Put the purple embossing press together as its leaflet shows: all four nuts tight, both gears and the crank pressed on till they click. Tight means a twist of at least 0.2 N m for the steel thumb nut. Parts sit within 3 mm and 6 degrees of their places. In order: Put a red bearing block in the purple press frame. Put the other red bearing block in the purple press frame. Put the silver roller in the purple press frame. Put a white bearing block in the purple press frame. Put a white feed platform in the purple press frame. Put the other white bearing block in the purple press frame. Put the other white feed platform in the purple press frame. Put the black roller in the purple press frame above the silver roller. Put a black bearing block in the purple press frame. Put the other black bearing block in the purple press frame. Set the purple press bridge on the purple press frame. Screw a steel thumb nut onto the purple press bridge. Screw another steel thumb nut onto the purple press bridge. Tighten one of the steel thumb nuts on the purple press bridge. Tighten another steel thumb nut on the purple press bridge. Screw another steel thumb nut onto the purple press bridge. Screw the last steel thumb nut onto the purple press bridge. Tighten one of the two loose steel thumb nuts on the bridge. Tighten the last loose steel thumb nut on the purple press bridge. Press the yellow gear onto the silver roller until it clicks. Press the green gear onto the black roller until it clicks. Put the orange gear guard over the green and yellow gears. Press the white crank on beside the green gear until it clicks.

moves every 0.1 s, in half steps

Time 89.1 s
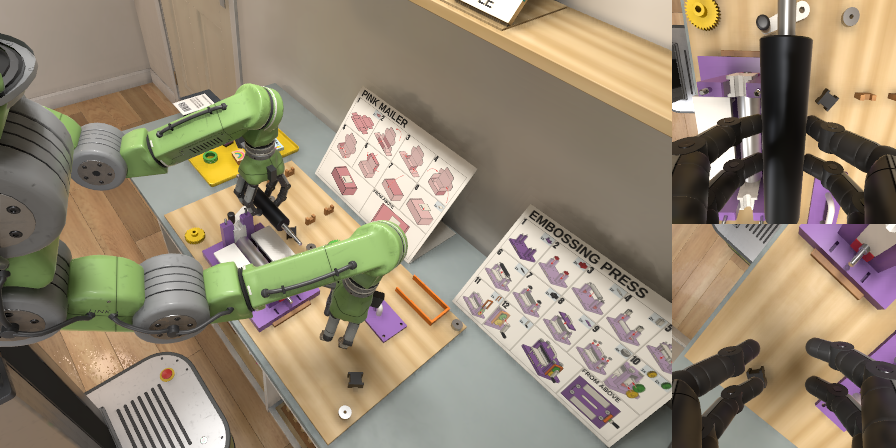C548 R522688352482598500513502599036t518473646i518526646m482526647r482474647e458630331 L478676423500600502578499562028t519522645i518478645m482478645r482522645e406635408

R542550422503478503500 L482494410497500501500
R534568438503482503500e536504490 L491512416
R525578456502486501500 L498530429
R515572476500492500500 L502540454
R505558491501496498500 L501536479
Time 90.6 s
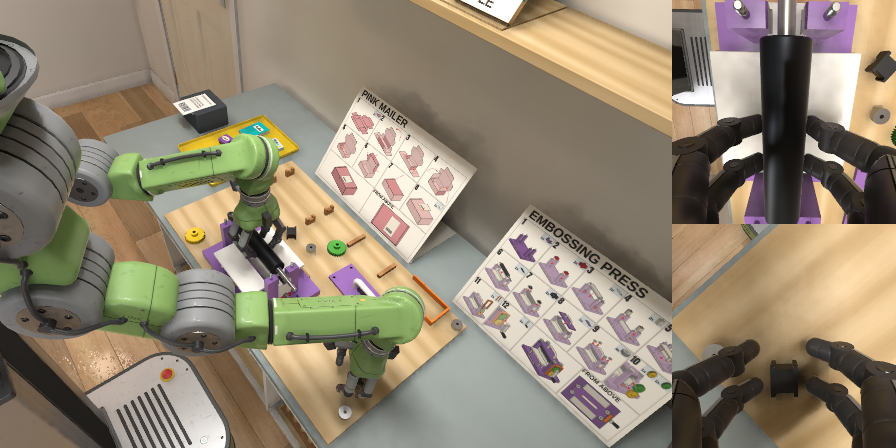C548 R530711340479598500498500600036t518473646i518526646m482526647r482474647e467634329 L477689405499600501579500562028t519522645i518478645m482478645r482522645e402640401

R498516499 L498514499
L496520499
L496516500
L496506500
hold
hold
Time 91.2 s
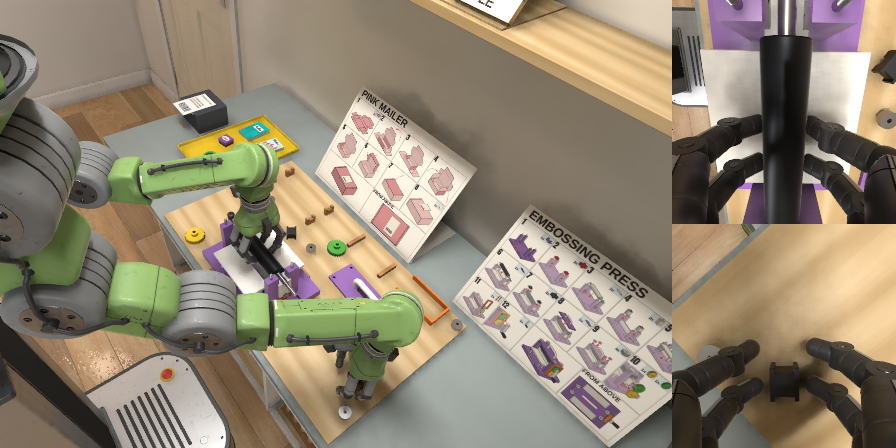C548 R530712340479598500499500600036t518473646i518526646m482526647r482474647e468635329 L477693404499600501579500562028t519522645i518478645m482478645r482522645e401641401

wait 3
L497496501
hold
hold
Rr500501500 L496496500t500470485i500544474m500544473r500457475
R497500501t500504500i500496500m500495500r500505500 L496502500t500485495i500524491m500524491r500477491
R497502501 L497504501t500501500i500501500m500501500r500499500
R496502499t500504500i500496500m500495500r500505500 Li500499500m500499500r500501500
Rt500504500i500496500m500495500r500505500 Lt500501500i500499500m500499500r500501500
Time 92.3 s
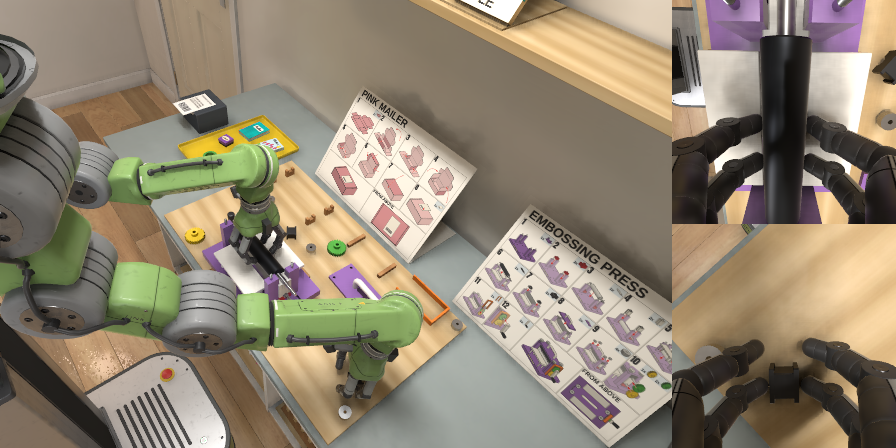C548 R530713340479598500499500600029t518477646i518522646m482522647r482478647e468635329 L477694405500600501579500562033t519524645i518475646m482476646r482524646e401641402

Rt500504500i500496500 Lt500501500i500499500m500499500r500501500
R497498501t500499500i500499500m500499500r500501500 Lt500502500i500498500m500498500r500502500
Rt500505498i500491497m500489496r500511496 Lt500508500i500492500m500492500r500508500
Rt500513495i500480492m500478491r500522491 Lm500492500
R497498501t500520491i500471486m500469484r500532484 Lt500505501
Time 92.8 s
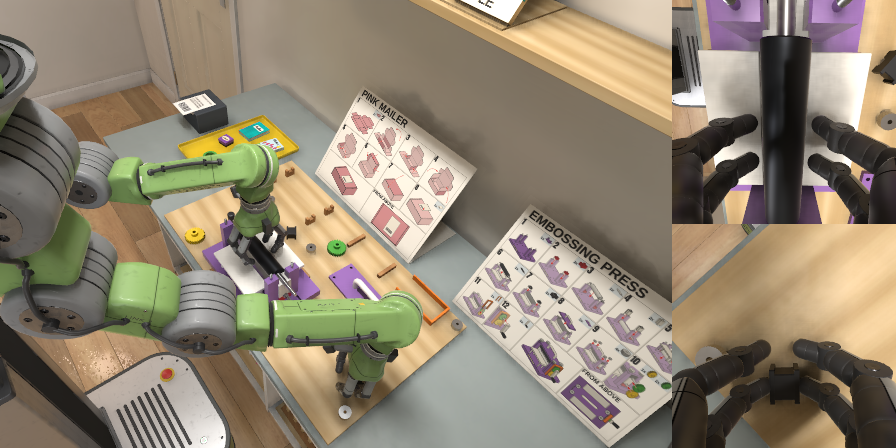C548 R530713340479598500499500600010t518485644i518511643m482519646r482482646e468635329 L477694405500600501579500562046t519531646i518469646m482469646r482531646e401641402

Rt500515493i500479489m500469484r500531484 Lt500502501
R497496501t500491505i500515507m500500501r500500501 Lr500501501
Rt500490505i500516507
Ri500515506
Rt500497501i500506502m500498500
